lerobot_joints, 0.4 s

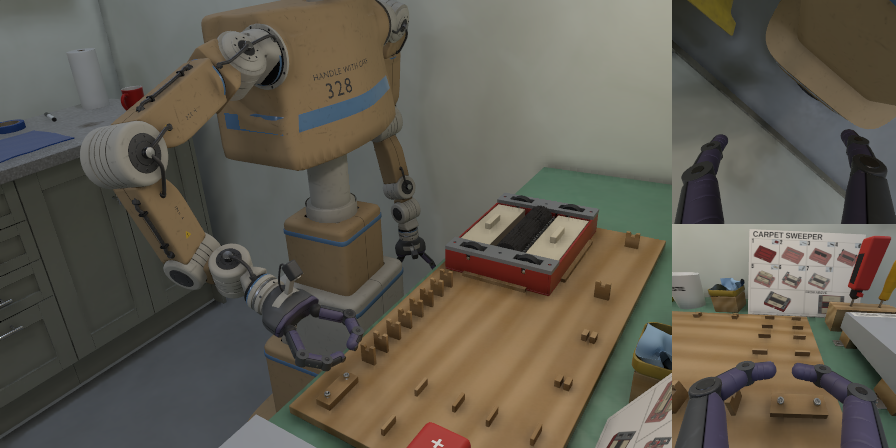R joints 40 80 -120 105 67 -19 162, 380 -510 898, 95 -7 -31, -7 -100 0, 15, tips 0 -16 130, 0 16 131. L joints -16 12 -16 38 -4 -14 60, 47 332 463, 9 0 -100, -76 -65 -7, 126, tips 0 75 146, 0 -74 147. Torso joints 529. Base. Camera 754 -1030 1409, -53 73 -43, 83 55 -9
{"right_j1.pos": 40.5, "right_j2.pos": 80.0, "right_j3.pos": -120.1, "right_j4.pos": 104.9, "right_j5.pos": 67.1, "right_j6.pos": -18.5, "right_j7.pos": 161.7, "right_grip.pos": 12, "right_thumb_x.pos": 0.0, "right_thumb_y.pos": -16.0, "right_thumb_z.pos": 130.4, "right_index_x.pos": 0.0, "right_index_y.pos": 15.8, "right_index_z.pos": 130.8, "left_j1.pos": -16.4, "left_j2.pos": 11.5, "left_j3.pos": -15.8, "left_j4.pos": 38.3, "left_j5.pos": -4.5, "left_j6.pos": -13.7, "left_j7.pos": 60.3, "left_grip.pos": 100, "left_thumb_x.pos": 0.0, "left_thumb_y.pos": 74.5, "left_thumb_z.pos": 146.0, "left_index_x.pos": 0.0, "left_index_y.pos": -74.0, "left_index_z.pos": 146.6, "t1.pos": 529.2, "forward.pos": 0.0, "left.pos": 0.0, "turn_left.pos": 0.0}

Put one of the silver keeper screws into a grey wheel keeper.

{"right_j1.pos": 38.5, "right_j2.pos": 77.4, "right_j3.pos": -120.4, "right_j4.pos": 101.9, "right_j5.pos": 69.3, "right_j6.pos": -18.7, "right_j7.pos": 162.4, "right_grip.pos": 12, "right_thumb_x.pos": 0.0, "right_thumb_y.pos": -16.1, "right_thumb_z.pos": 130.5, "right_index_x.pos": 0.0, "right_index_y.pos": 15.9, "right_index_z.pos": 130.9, "left_j1.pos": -16.5, "left_j2.pos": 11.5, "left_j3.pos": -15.8, "left_j4.pos": 38.3, "left_j5.pos": -4.5, "left_j6.pos": -13.7, "left_j7.pos": 60.3, "left_grip.pos": 100, "left_thumb_x.pos": 0.0, "left_thumb_y.pos": 74.6, "left_thumb_z.pos": 146.0, "left_index_x.pos": 0.0, "left_index_y.pos": -74.1, "left_index_z.pos": 146.5, "t1.pos": 529.1, "forward.pos": 0.1, "left.pos": 0.0, "turn_left.pos": 0.0}
